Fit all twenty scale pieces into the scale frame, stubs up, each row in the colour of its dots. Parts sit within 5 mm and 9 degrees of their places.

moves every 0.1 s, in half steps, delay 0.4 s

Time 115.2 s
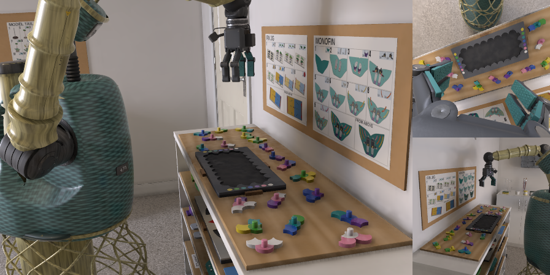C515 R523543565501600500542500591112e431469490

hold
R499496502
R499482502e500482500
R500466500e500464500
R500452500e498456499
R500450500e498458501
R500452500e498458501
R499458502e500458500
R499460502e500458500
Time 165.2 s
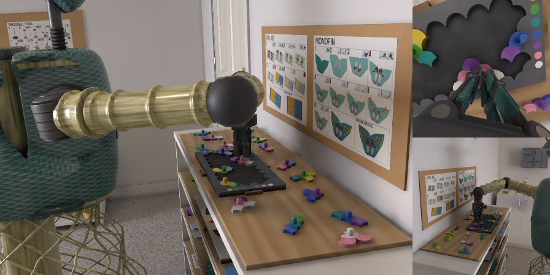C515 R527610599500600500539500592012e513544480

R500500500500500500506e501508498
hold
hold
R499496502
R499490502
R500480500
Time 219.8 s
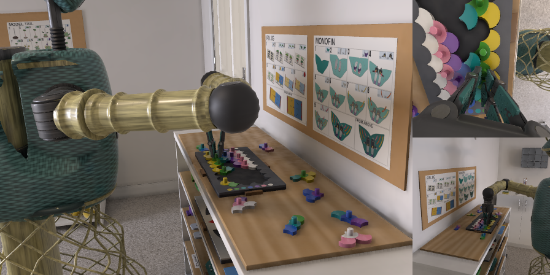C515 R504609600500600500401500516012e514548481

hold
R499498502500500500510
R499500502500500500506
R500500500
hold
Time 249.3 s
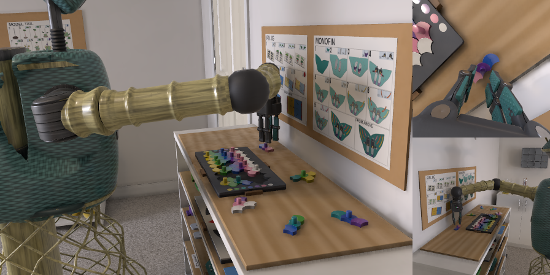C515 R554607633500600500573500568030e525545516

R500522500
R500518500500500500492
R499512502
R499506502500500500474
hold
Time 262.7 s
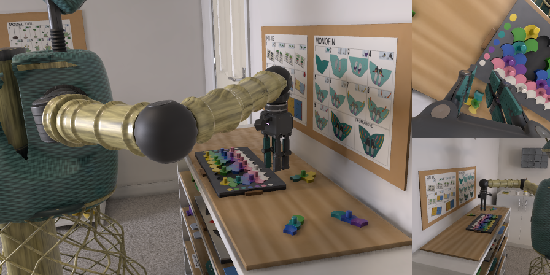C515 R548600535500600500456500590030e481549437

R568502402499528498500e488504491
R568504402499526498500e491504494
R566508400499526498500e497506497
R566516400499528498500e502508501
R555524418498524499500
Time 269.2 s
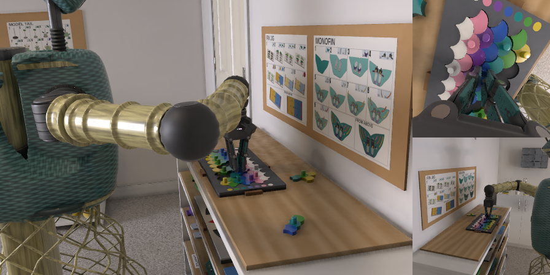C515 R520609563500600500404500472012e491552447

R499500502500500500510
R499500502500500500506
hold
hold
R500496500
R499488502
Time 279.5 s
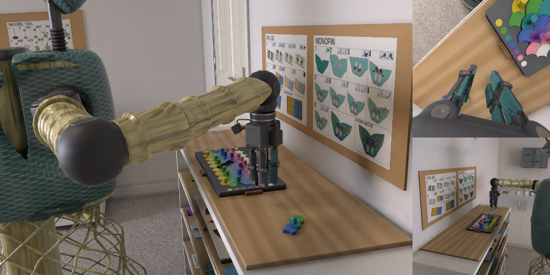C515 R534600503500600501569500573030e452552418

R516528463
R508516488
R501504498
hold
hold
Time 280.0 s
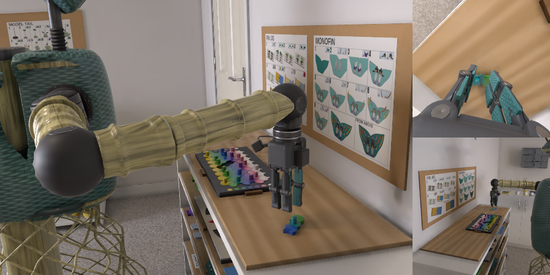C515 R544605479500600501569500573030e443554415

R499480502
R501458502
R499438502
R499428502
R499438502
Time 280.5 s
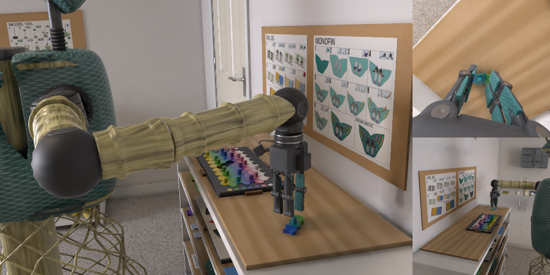C515 R544606478500600500569500573030e443555414

R501458502
R499480502
hold
hold
hold
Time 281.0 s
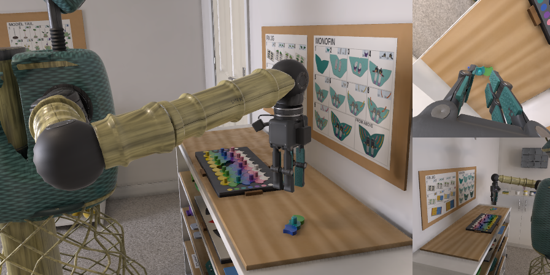C515 R544590478500600500569500573030e444552415

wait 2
R499508502e502508501
R499522502e502512501
R500552500
R500576500
R499570502
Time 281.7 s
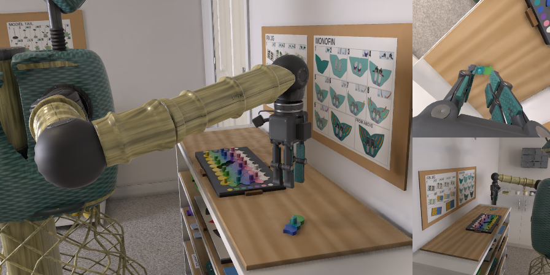C515 R544589478500600500569500573030e444551415

R499548502
R499522502
R498506501
hold
hold
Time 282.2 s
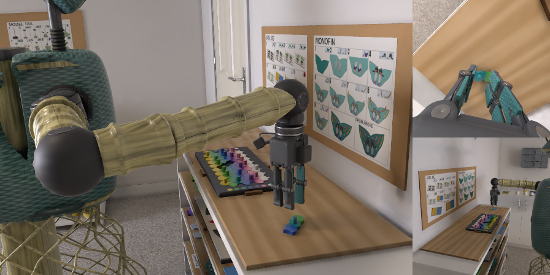C515 R544604478500600500569500573030e443554415

R499478502
R499458502
R499438502
R501428502
R501438502
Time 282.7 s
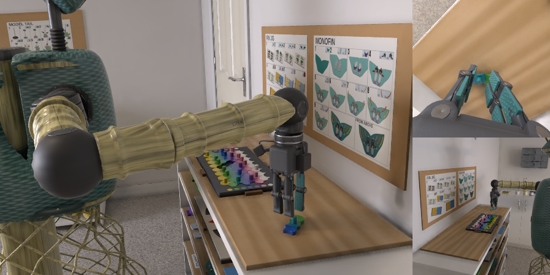C515 R544607478500600500569500573030e443555414

R499458502
R500480500
R500494500
hold
hold
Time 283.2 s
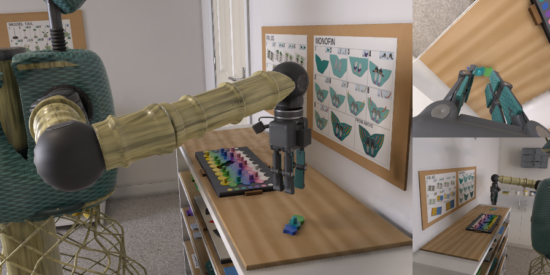C515 R544591478500600500569500573030e444552415

R498508501
R498522501
R500552500
R500576500e495520497
R499570502
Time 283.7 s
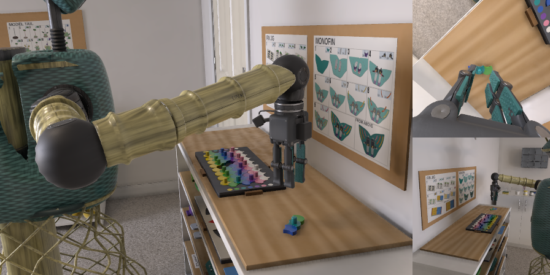C515 R544589478500600500569500573030e444551415

R499550502
R499522502
hold
hold
hold
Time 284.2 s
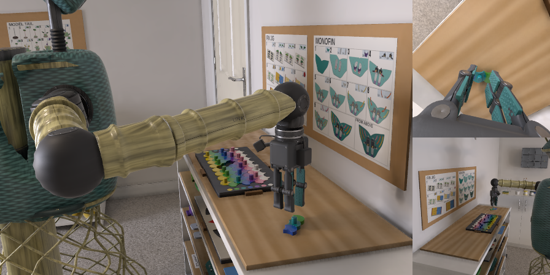C515 R544605478500600500569500573030e443554415

R499480502
R499458502
R499436502
R499428502
R499440502
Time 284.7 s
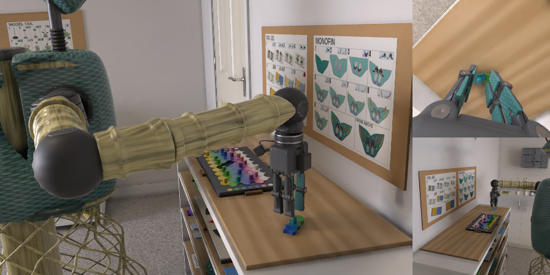C515 R544606478500600500569500573030e443555414

R499460502
R500480500
R500494500
hold
hold
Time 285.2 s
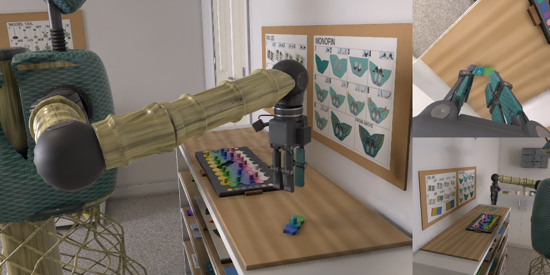C515 R544591478500600500569500573030e444552415

hold
R499508502
R499522502
R499552502
R500576500
R500568500
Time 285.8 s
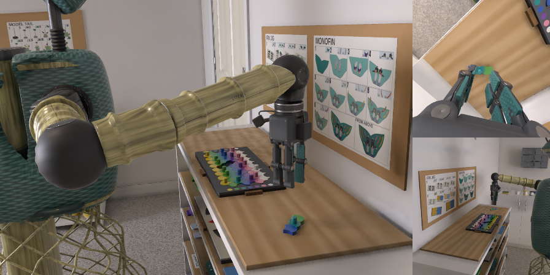C515 R544589478500600500569500573030e444551415

R498548501
R497524503
hold
hold
hold
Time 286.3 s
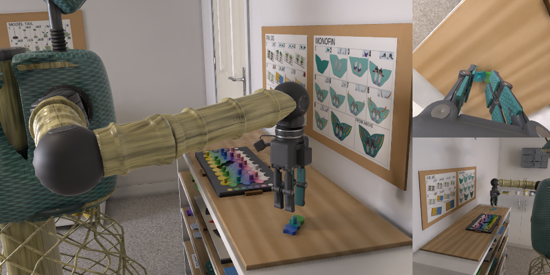C515 R544603478500600500569500573030e443554415

R500478500e504504501
R500456500
R499438502
R499428502
R499440502
R499460502
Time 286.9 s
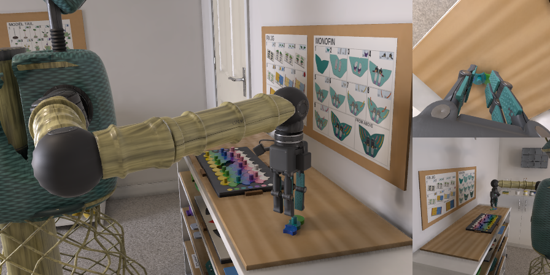C515 R544605478500600500569500573030e443554414

R499480502
hold
hold
R500508500
R500522500
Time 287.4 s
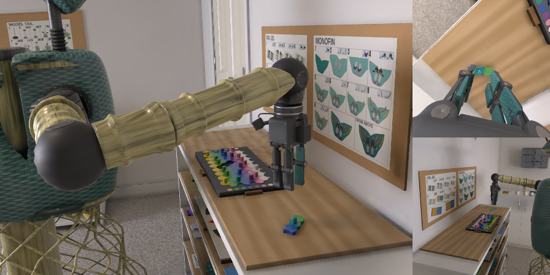C515 R544591478500600500569500573030e444552415

R499552502
R499576502
R500572500
R500548500
R499522504
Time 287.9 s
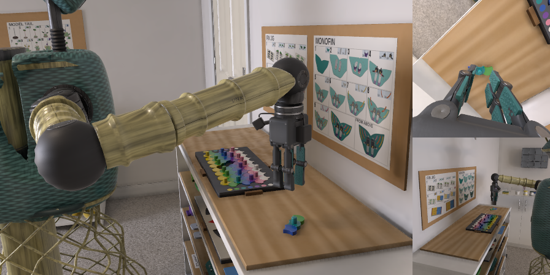C515 R544591478500600500569500573030e444552415

hold
hold
hold
R500510500
R500522500
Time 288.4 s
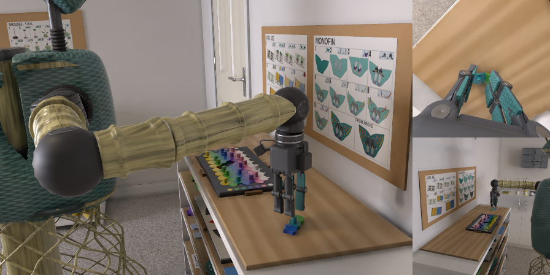C515 R544607478500600500569500573030e443554415

R500524500
R500520500500500500492
R499512502
R499506502500500500474
hold
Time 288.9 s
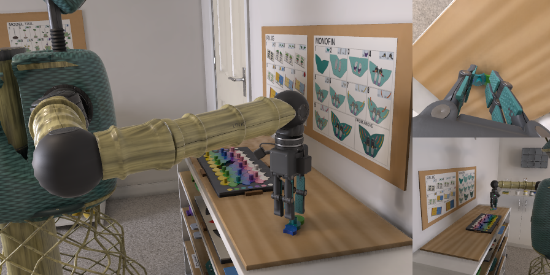C515 R544608478500600500569500573030e443555414

hold
hold
R499498502
R499492502
R499480502
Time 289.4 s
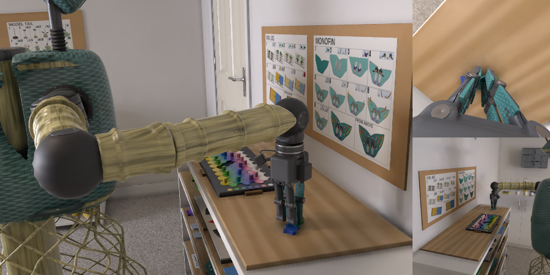C515 R544612478500600500569500573012e443555414

R499468502e502500501
R499460504500498500500e504502501
R494458513500490500500
R490462528500476500500
R483472555500454500500
R477486579499434502500
R474494588499426502500
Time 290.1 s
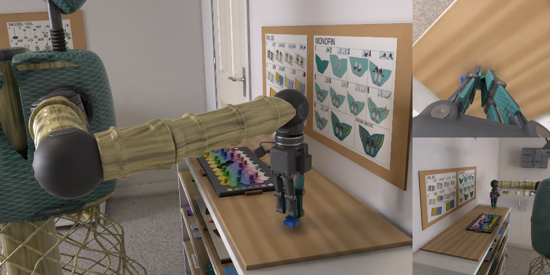C515 R544606478500600500568500573012e443555415

R472494588500426500500
R473494586502426501500
R472494588502424501500e542496522
R473496590502424501500e544500522
R472498588500426500500
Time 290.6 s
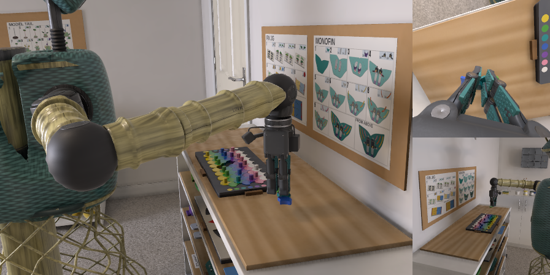C515 R540600494500600499527501596012e449552417

R472496588500426500500
R472496588501424502500
R474498588501424502500e555492536
R474500588502424501500e557498540
R472502588502426501500e557496542
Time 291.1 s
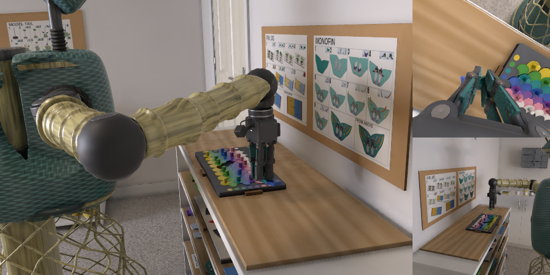C515 R532599518501600499457501591012e460550423

R472502588500426500500e558494545
R472502588500424500500e561494552
R472504588502424501500e558494553
R472506588502426501500e559492559
R472506588502426501500e558496561
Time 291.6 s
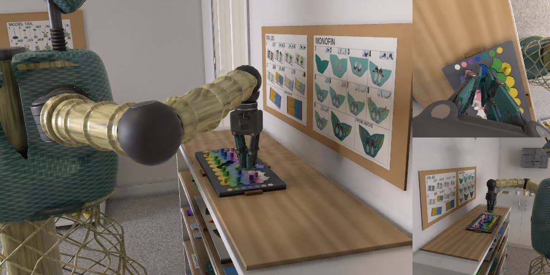C515 R525599542500600500408500540012e476548433

R472504588499426502500e560498568
R474506582500428500500e556500569
R482506559502450501500e537502547
R489508532502474501500e519508522
R495518511502488501500
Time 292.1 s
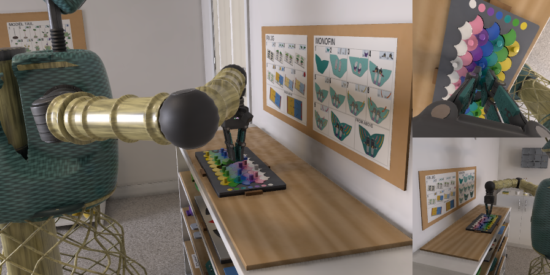C515 R518601566500600500405500469012e493546449

R499526502
R500518500
hold
hold
hold
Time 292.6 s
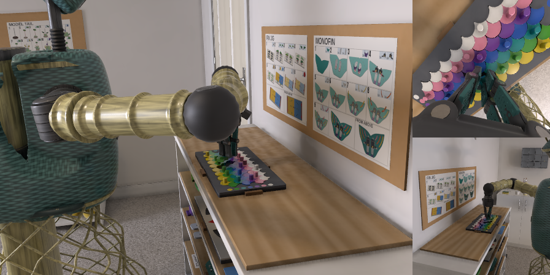C515 R513603580500600500425500434012e502547461

hold
hold
R500500500
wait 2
R500500500
R500504500
R499510502
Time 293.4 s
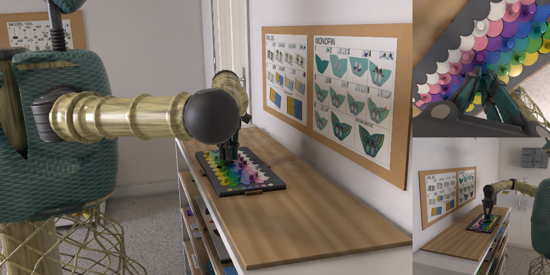C515 R514606580500600500425500434012e502548460

R499512502
R499510502
R500506500
R500500500
hold
hold
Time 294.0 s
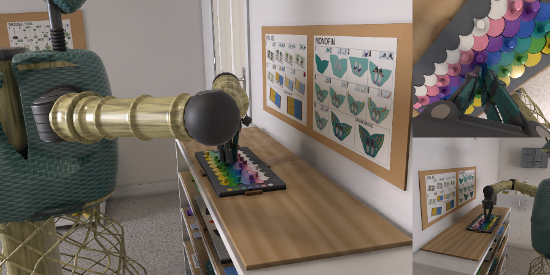C515 R514608580500600500425500434012e502549460

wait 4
R499498502
hold
R499502502
R498506501
R498508499
R500510500
hold
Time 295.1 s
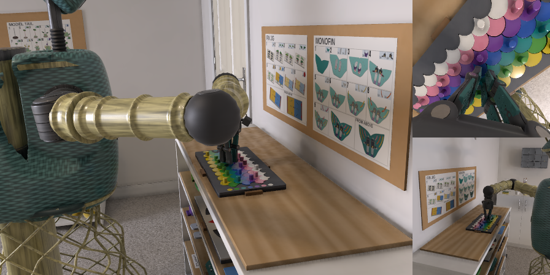C515 R514608580500600500425500434012e502549461

hold
hold
R500500500500500500510
R500500500500500500506
hold
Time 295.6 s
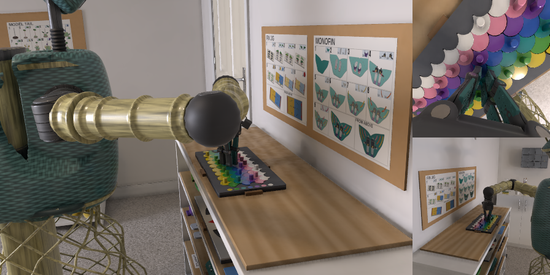C515 R514610580500600500425500434012e502550461

R499494502
R499486502
R499478502
R500468500500500500540
R498448499500500500540e498482501
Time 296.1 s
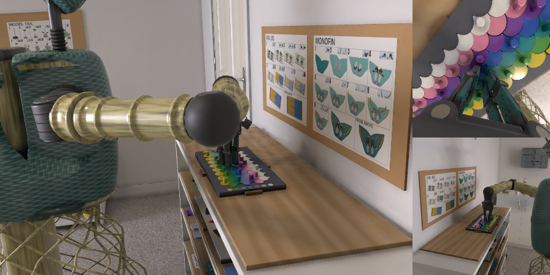C515 R514610580500600500425500434018e502550460

R494426498500500500540e496472501
R490412497500500500540e493458502
R486408496498500499540e493454502
R483412495500500500540e490456499
R481418495499500502527e490458499
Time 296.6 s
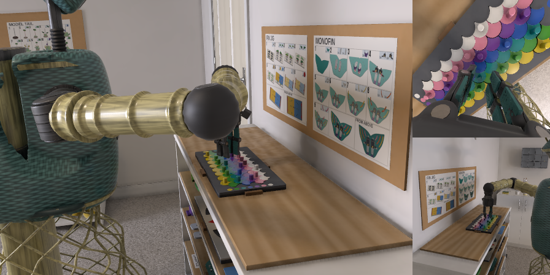C515 R513600580500600500425500434043e502546460

R481428495e490464497
R481440495e492472500
R485454496
R488470497
R494484498
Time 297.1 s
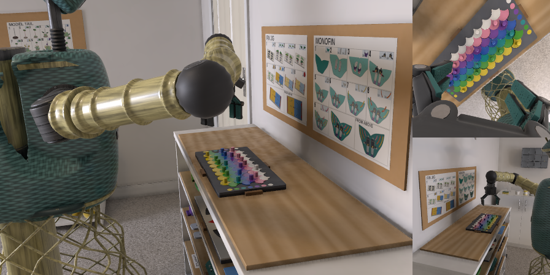C515 R509576578500600500425500434112e499534460

hold
hold
hold
hold
hold
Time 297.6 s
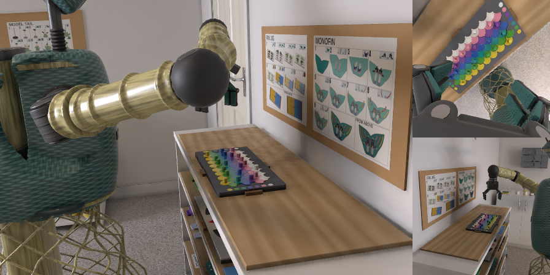C515 R506567577500600500425500434112e497528459

hold
hold
hold
hold
hold
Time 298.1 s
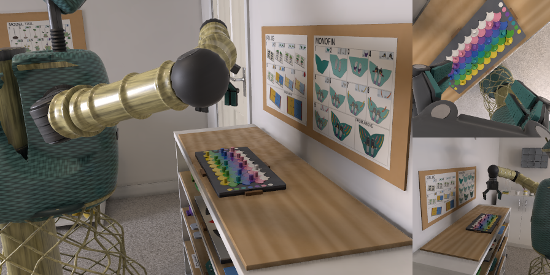C515 R506567577500600500425500434112e497528459

hold
hold
hold
hold
hold
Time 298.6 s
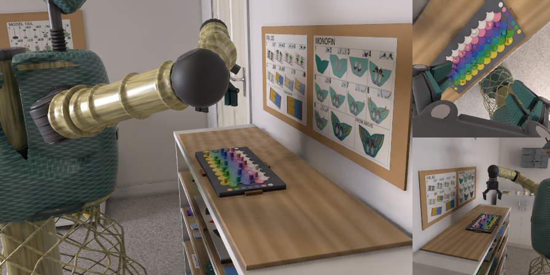C515 R506567577500600500425500434112e497528459

done
